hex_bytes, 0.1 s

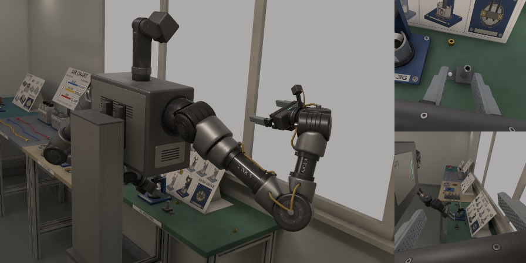R 242 301 1402, -57 7 82, 76 -33 56, 110. L -127 830 1912, 63 64 44, 58 -1 -81, 37. Base. Camera 920, 2 26 96, 100 -6 0

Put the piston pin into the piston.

8008008008008008000007F281A80A800800800AAA800800800
